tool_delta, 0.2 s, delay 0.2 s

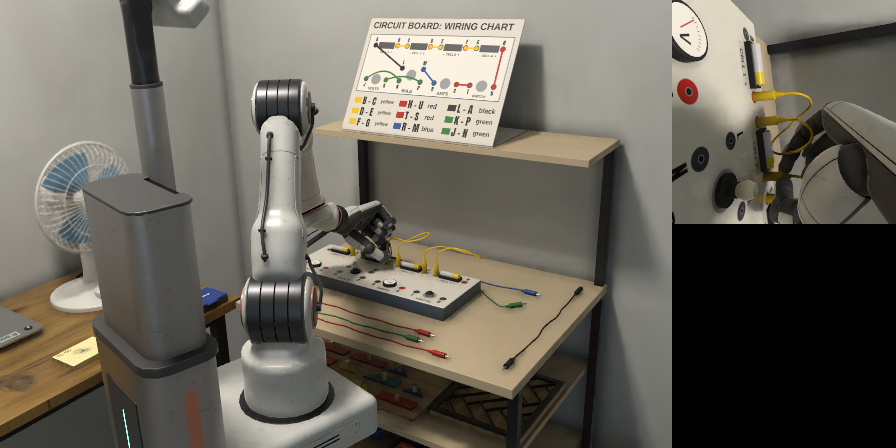R 107 711 1726, 71 70 -1, 18 -16 97, 0, tips 23 53 154, 29 79 155, 9 62 93, -14 58 83, -30 58 75. Camera 1519, -2 34 94, 100 5 0

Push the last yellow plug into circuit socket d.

R507497508501500499500t504520489i502483490m500502497r499502497l500502497
